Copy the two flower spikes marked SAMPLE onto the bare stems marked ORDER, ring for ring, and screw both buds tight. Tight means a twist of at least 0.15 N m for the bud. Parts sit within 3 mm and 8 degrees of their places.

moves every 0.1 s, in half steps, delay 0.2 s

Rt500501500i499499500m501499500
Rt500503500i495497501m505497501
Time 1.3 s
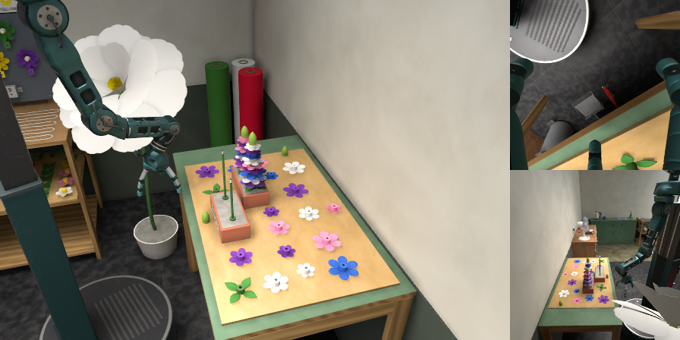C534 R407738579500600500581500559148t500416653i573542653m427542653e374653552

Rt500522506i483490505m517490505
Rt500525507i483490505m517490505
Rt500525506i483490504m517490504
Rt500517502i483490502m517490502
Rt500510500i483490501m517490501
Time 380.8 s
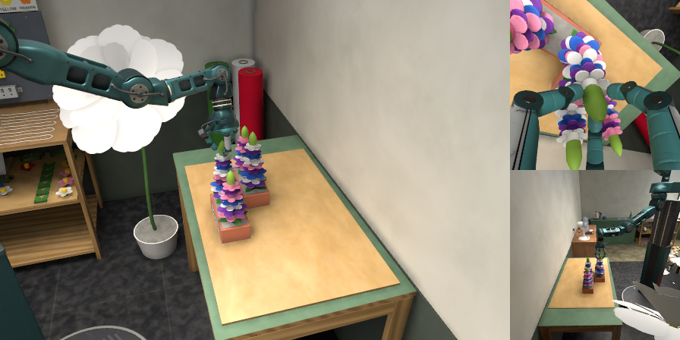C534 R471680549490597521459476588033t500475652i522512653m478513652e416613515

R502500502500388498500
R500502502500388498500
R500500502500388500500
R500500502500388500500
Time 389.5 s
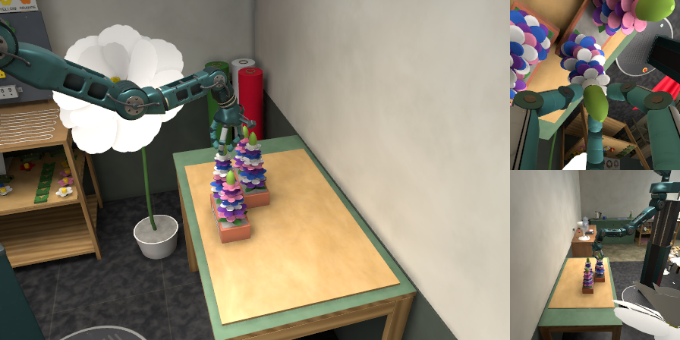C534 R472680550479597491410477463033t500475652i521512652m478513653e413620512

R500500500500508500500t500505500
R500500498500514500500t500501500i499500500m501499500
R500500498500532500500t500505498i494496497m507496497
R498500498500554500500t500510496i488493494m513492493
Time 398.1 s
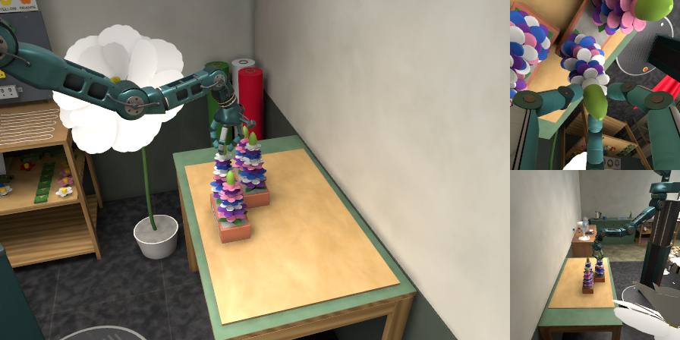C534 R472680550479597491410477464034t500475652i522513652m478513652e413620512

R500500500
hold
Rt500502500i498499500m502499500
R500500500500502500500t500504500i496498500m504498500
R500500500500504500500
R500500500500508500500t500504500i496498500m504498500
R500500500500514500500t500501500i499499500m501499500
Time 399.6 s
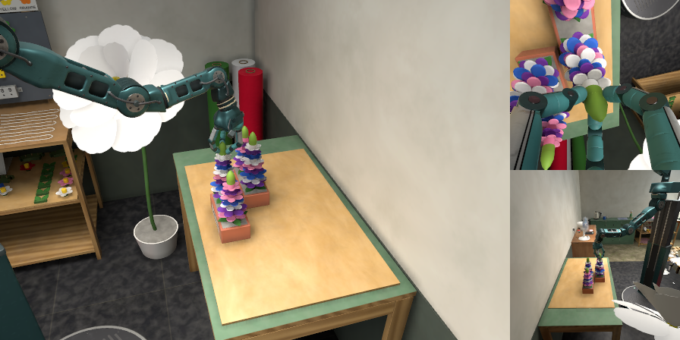C534 R471680549480597511414477546022t500480651i517510651m484509651e413618513

R496498499500612502500
R496498499500614500500
R496498499500614500500
R496498501500612500500
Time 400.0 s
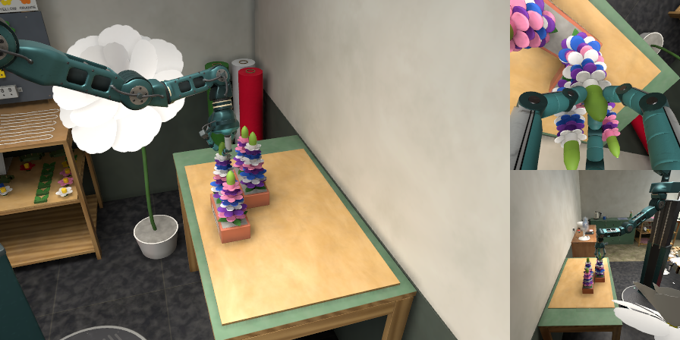C534 R471680549494597523474476594022t500480651i517510652m484509651e416614515

R496498501500610502500
R496498501500610500500
R497498504500610500500
R497498504500610500500
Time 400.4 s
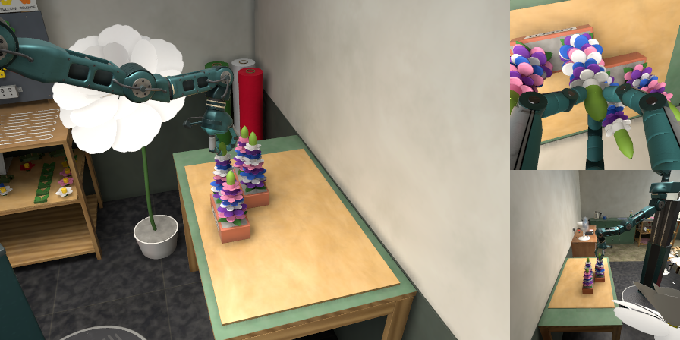C534 R471680549512597520549477584022t500480651i517510652m484509651e419609516

R499498504500610500500
R499498504502612500500
R499498504502612500500
R501498504500610500500
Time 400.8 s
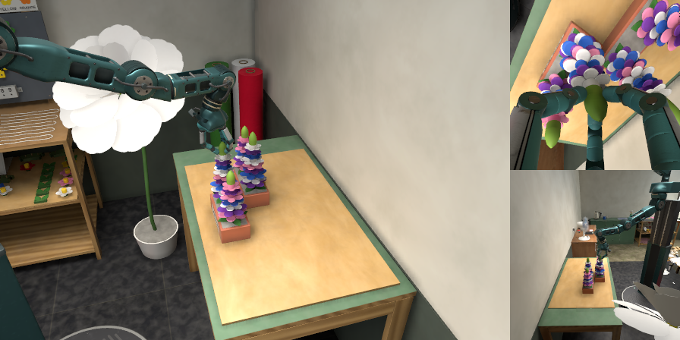C534 R471680549522597507591477534022t500480651i517510652m484509651e420607515

R501498504500610500500
R502498502500612498500
R504498503500614498500
R504498503500614500500
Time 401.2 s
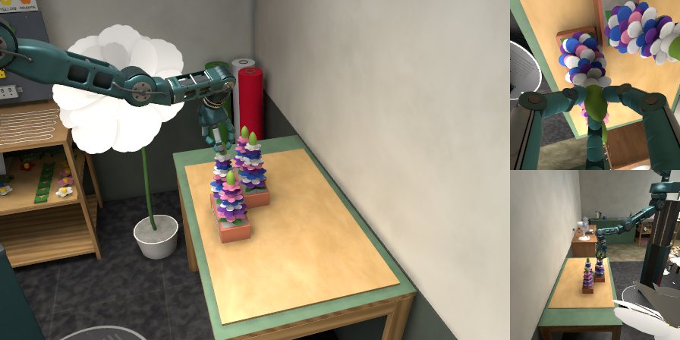C534 R471680550520597487583477450022t500480651i517510652m484510651e419611513

R504498501500612500500
R504498501500612498500
R504498501500612498500
R504498499500610498500
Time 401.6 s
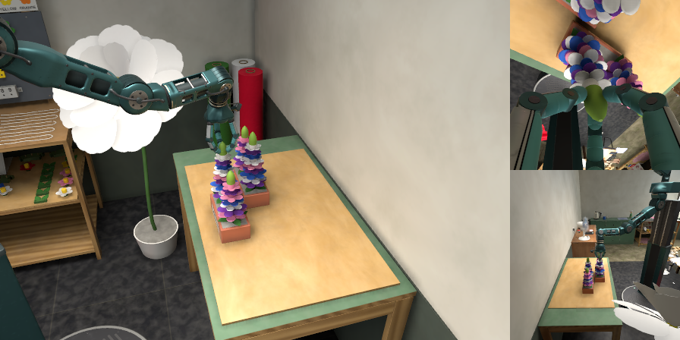C534 R471680550504597477521476405022t500480651i516510652m484510651e417616511

R502498498500610500500
R502498498500604500500
R502498498500566500500
R500498500500526498500
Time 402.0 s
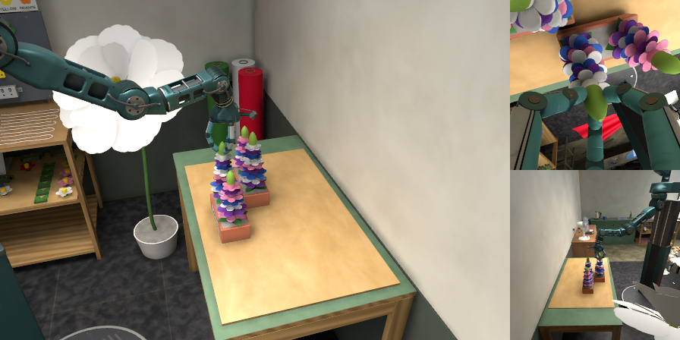C534 R471680550487597480447476419022t500480651i517510652m484510651e414619511

R500498500
hold
Rt500508497i490493495m510493495
Rt500503499i496498498m503498498
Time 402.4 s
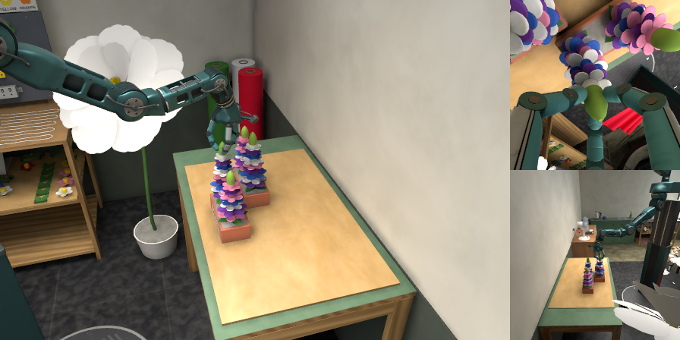C534 R471680550484597484431477431022t500481651i517510652m484510651e413620511

R500498500500494500500t500499500i501500500m499500500
R500500500500474500500t500499500
R498500500500452500500t500498500i501501500m499501500
R496500499498422502500t500498500i501501500m499501500
R496500501498400502500
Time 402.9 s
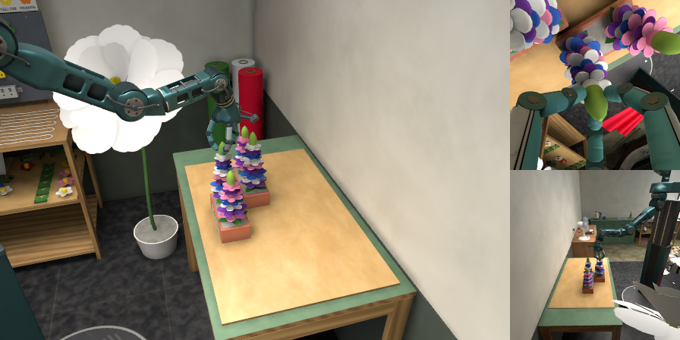C534 R471680550485597483436477426025t500479652i518510652m482511652e413620511

R498500502500388502500i502501500
R498500500500388502500t500499500i502501500m498501500
R496500499500386500500t500498500i502501500
R496500499502386500500i502501500
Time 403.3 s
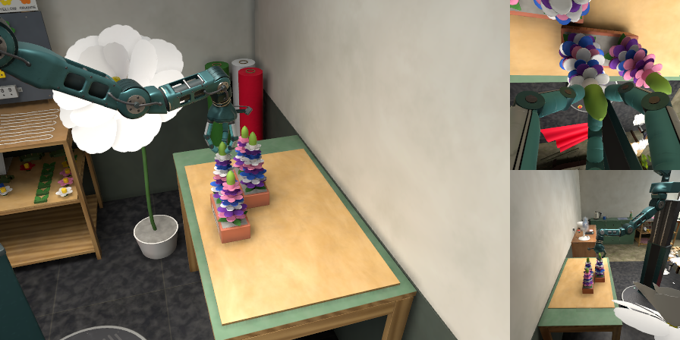C534 R471680550499597476495476403028t500477652i519511652m481511652e415618511

R496498499502386500500t500498501m498501501
R498498498500388502500
R498500498500390502500
R498500498500390500500
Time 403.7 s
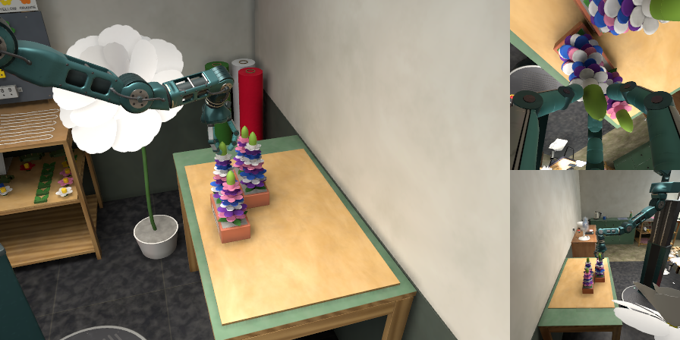C534 R471680550517597483567476429032t500475652i521512652m479512652e417614512

R498500498500388500500
R498500498500386500500
R500498498500386500500
R500500498500386500500
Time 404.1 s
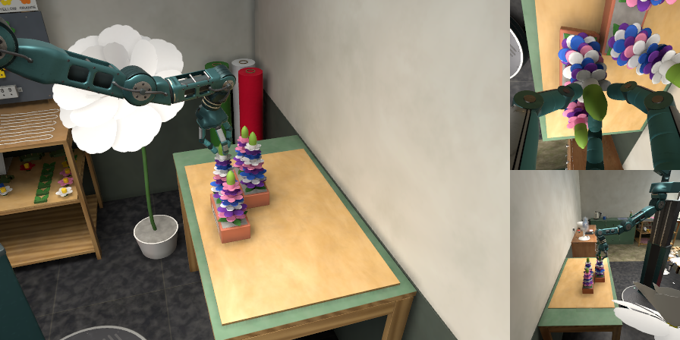C534 R471680549524597500597476499034t500474653i522513652m478513653e419610514

R502498498500388500500
R502498498500386500500
R502500498498386500500
R500500500498388500500
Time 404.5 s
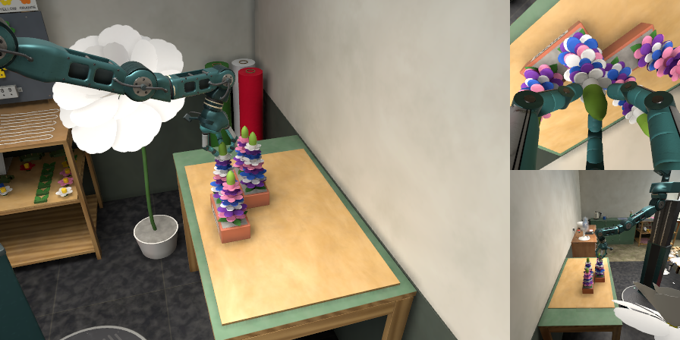C534 R471680549517597517568476569034t500474653i522513652m478513653e420608516

R502500500500388500500
R502500500500388500500
R502500500500388500500
R502500502500386500500
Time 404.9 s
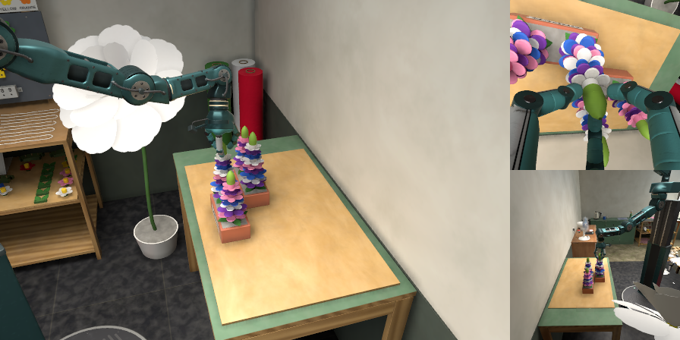C534 R471680549499597524496476597034t500474653i522513652m478513653e417611516

R502500502500388500500
R502500502500388498500
R502500502500388498500
R502500502500386500500
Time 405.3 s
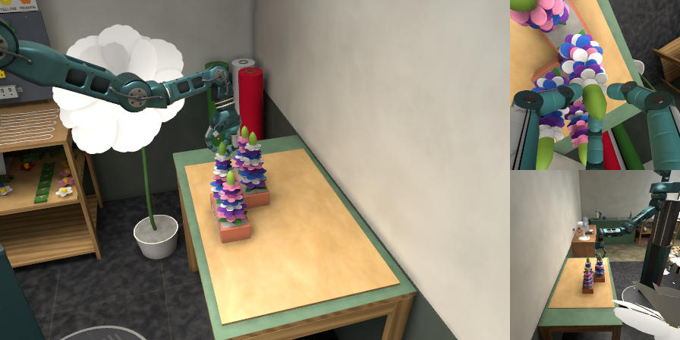C534 R471680549482597515427476564034t500474653i522513652m478513653e415616514

R500500502500386500500
R500500502500396500500
R502500500500434498500
R502498500500474498500
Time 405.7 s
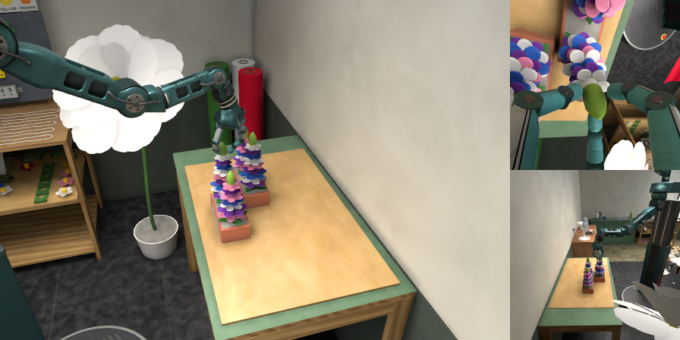C534 R471680550476597498403476491034t500474653i522513652m478513653e413619512

hold
R498500500
Rt500503500i498499501m503498500
Rt500506500i496498501m505497500
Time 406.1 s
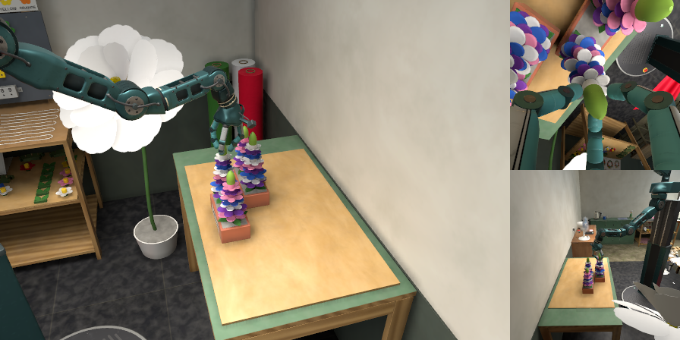C534 R472680550479597491410477463034t500474653i522513652m478513653e413620512

R500500500500504500500i496498500
R500500500500508500500t500503500m502499500
R500498500500514500500t500504498i494496497m506496497
R500498498500532500500t500508496i489494495m511494494
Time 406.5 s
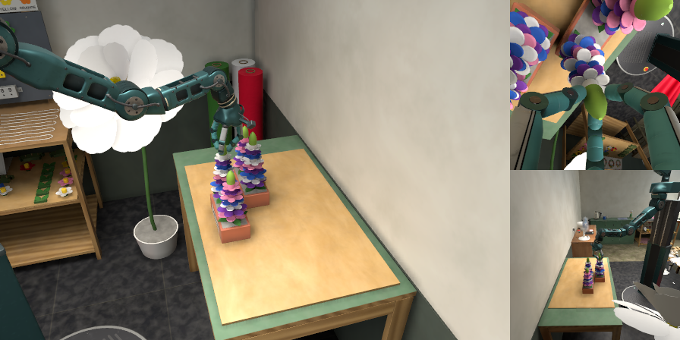C534 R472680550479597491409477464026t500479653i519511653m482511653e413620512

R500500498500552500500i491495496m510494495
R498498498500578500500t500509496i489494495m511493494
R497498495500598502500t500510496i488493494m513493494
R497498495500610500500i487493493m513492493
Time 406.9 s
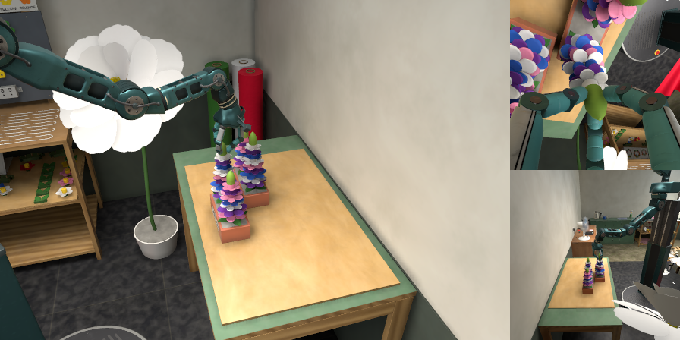C534 R471680549477597496404477485022t500481652i517510652m483510652e413620512

R496498497500612500500t500512495i486492493m515491492
R496498497500612500500t500513494i484491491m517490491
R496498497500612500500
R496498499500612500500
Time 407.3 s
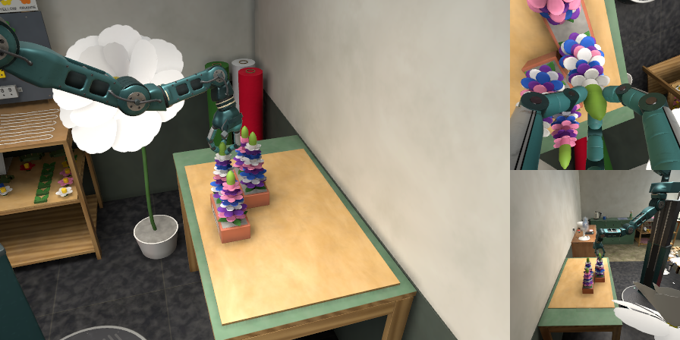C534 R471680549482597515425476562021t500481652i516509652m484510652e414618513

R494498499500614500500
R494498499500612502500
R496498501500612502500
R496498501500612502500
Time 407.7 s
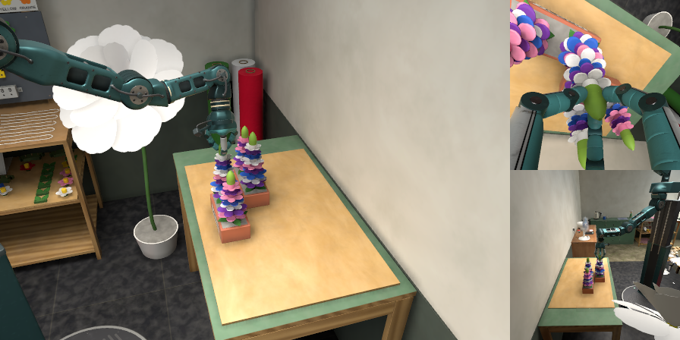C534 R471680549499597524493476597021t500481652i516509652m484509652e416614515

R496498501500610500500i485491492m515490491
R496498501500610500500
R497498504500610500500
R497498504500612500500
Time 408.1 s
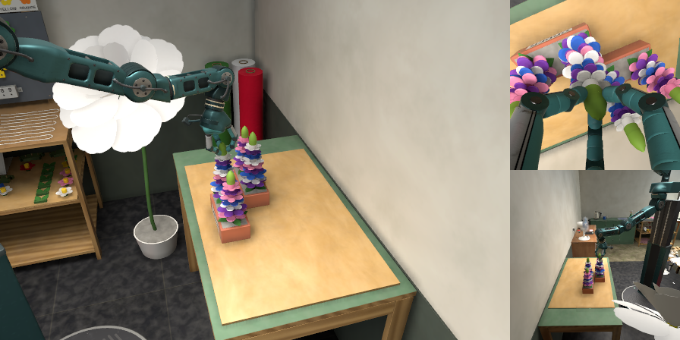C534 R471680549516597518564476573021t500481652i516509652m484509652e419609516

R497498504500612500500
R499498504500612500500
R500498502502612500500
R502498502502612500500
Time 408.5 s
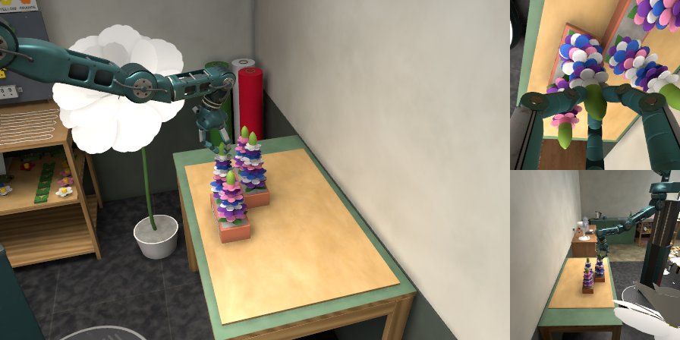C534 R471680549524597501597476505021t500481652i516509652m484510652e420609515

R502498502500610500500
R502498502500612500500t500512494i486491492
R502498502500614498500i486491492
R502498500500614498500i486491492m515490491
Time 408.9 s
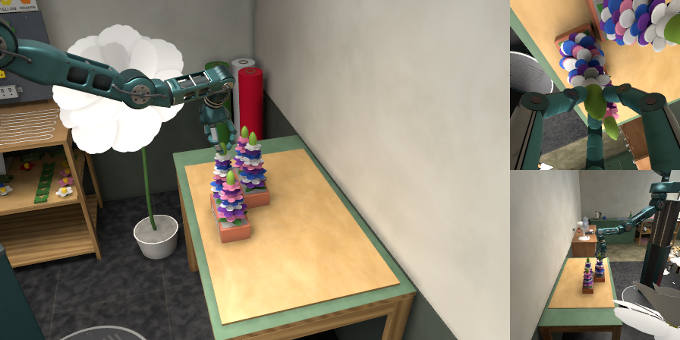C534 R471680550518597485578477442021t500481652i516509652m484509652e419612513

R502498500500612500500i485491492m515490491
R502498500500610500500m515490491
R502498498500610500500t500513494i485490491m516489491
R502498498500612498500i485490491m516489491
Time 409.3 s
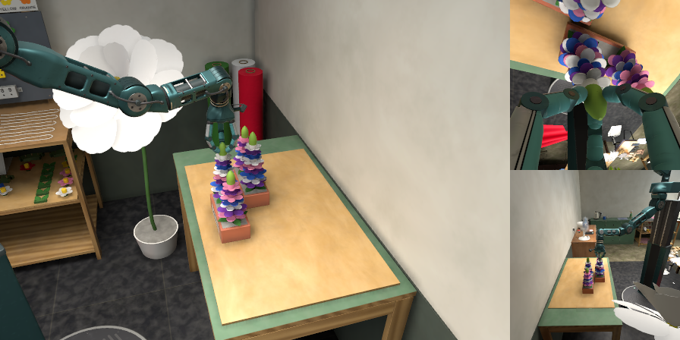C534 R471680550500597476501476403021t500481652i516509652m484509652e416617511

R502498498500604498500i485490491m516489491
R500498498500566498500m516489491
R500498500500526500500m516489491
Rm515489491
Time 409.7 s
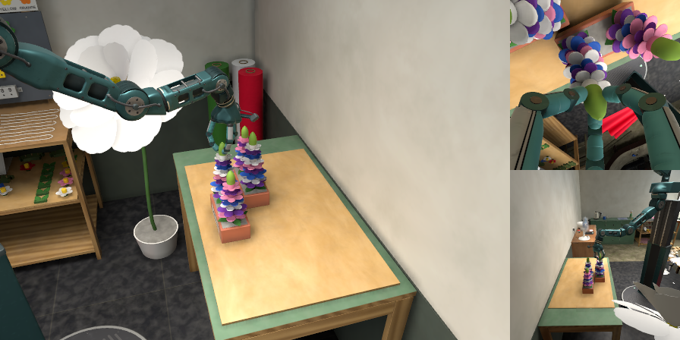C534 R471680550485597482440476424021t500481652i516509652m484509652e414620511

Rm515489491
Ri485490492m515489491
Ri485490492m515489491
R500496500i485490492m515489491
Ri485490491m515489491
Ri485490491m515489491
Ri485490491m515489491
Ri485490491m515489491
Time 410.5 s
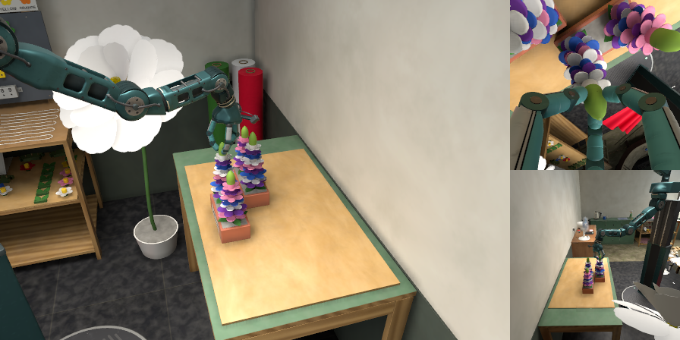C534 R471680550483597483432476431021t500481652i516509652m484509652e414620511

Ri485490491m515489491
Rt500506497i492495496m508494496
R500496500500498500500t500499500i499500500m501500500
R500496502500484500500i501500500m499500500
R498498502500462500500t500499500i501501500m499501500
R498500502500434500500t500498499i501501499m498501499
R496500499500406500500i502501499m498501499
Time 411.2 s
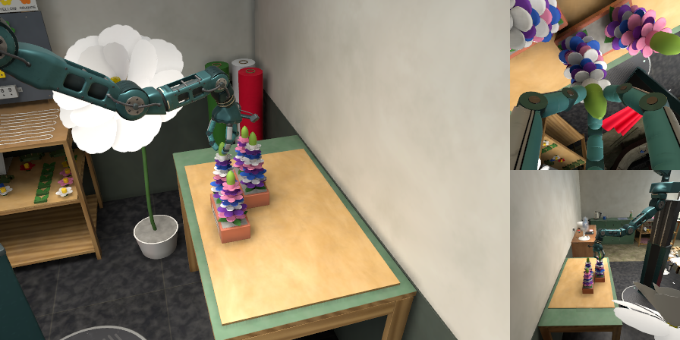C534 R471680550485597482437476426025t500479652i518510652m482510653e414619511

R496500501500388500500t500497500i502501500m498501500
R496500501500380500500i502501500
R498500500500380500500m498501501
R496500497500380502500i502501500m498501500
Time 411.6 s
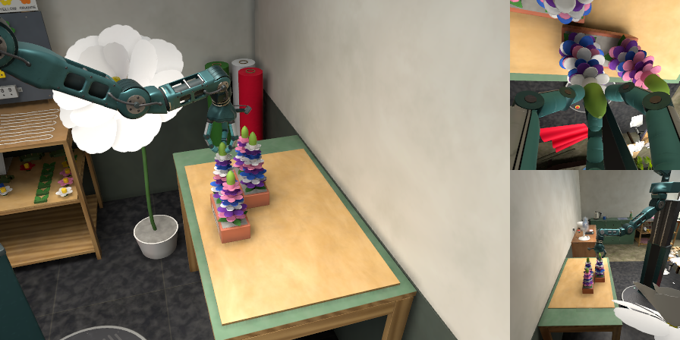C534 R471680550497597476488476404029t500477651i519511652m481511652e415618511

R496498497500380502500
R498498498502378500500t500499501i501501501
R498500498502380500500
R498500498500382502500
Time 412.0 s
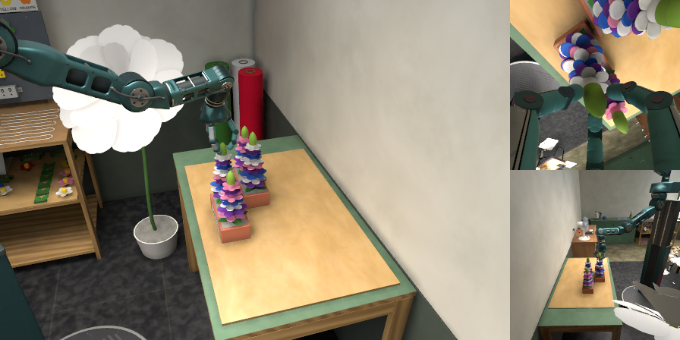C534 R471680549518597484573476436033t500476652i521512652m479512652e418614512

R498500498498382500500
R500498498500382500500
R500500498500380500500
R500498498500380500500
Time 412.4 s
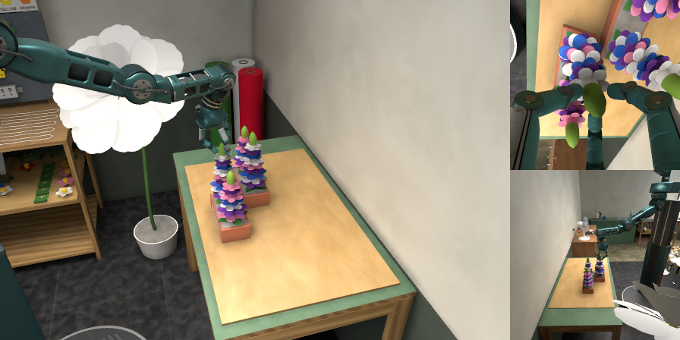C534 R471680549524597500597476503034t500475653i522513653m478513652e420609514

R500500498500378500500
R502500498500380500500
R502500500498380500500
R502500500498380500500
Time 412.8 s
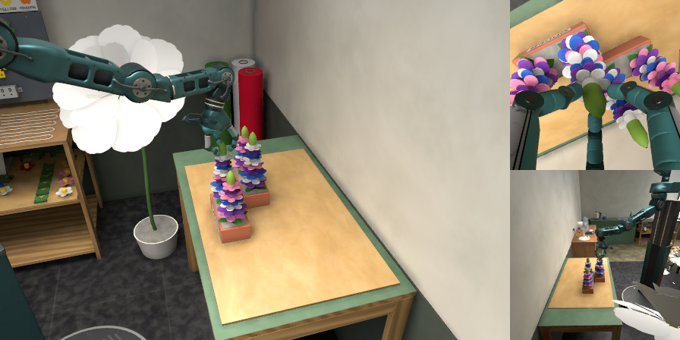C534 R471680549513597520553476582034t500475653i522513653m478513652e419609515

R502498500498404500500
R500500498498450500500
R498500500500486500500
hold
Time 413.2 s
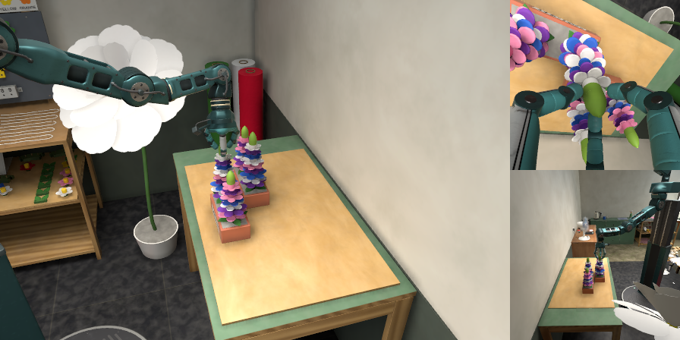C534 R471679549496597523484477596034t500475653i522513653m478513652e417612516

R500500500
R500500500500502500500t500506500i495497500m504498501
R500498500500504500500
R500498500500506500500t500506500i495497500m504498500
R500498500500506500500t500502499i497499499m503499499
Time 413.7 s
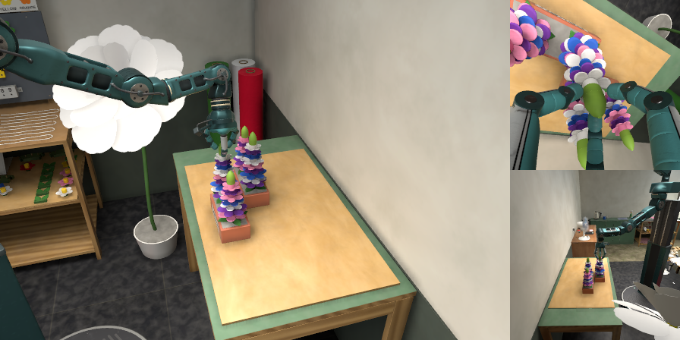C534 R471679549496597523482477596032t500476653i521512653m479512652e417612515

R500500502500520500500t500506497i494496496m506496496
R498500502500542500500t500508496i490494495m510495495
R498498502500568500500t500509496i490494495m510494495
R498498502500594500500t500511495i488493494m512493494
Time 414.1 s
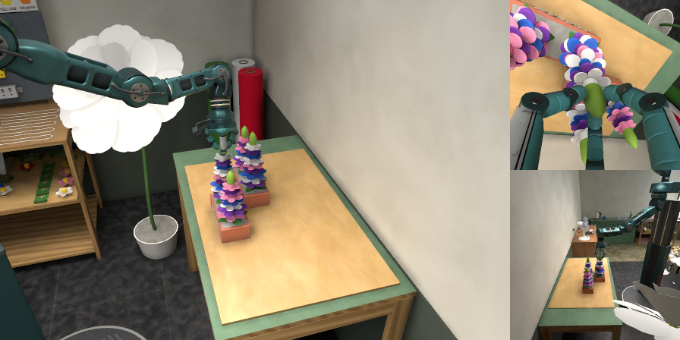C534 R471679549497597523487477596025t500479653i518510653m482511653e417612516

R497498504500612500500t500510496i490494495m510494495
R497498504500620500500t500511495i488493494m511493494
R497498504500620500500t500512494i486492492m513492493
R499498504502618500500t500514493i485491491m515491491
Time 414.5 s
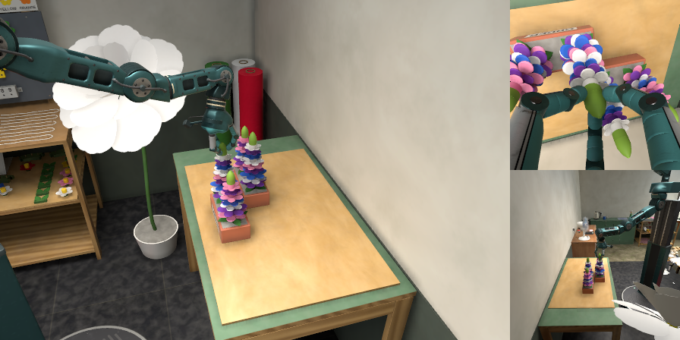C534 R471680549511597520548477585022t500480652i516509652m483510652e419608516

R499498504502618500500t500509496i490494495m510494495
R501498504500620500500t500511495i488492493m512493493
R501498504500620500500t500513494i486491492m514491492
R502498502500622500500t500514493i484490491m517490491
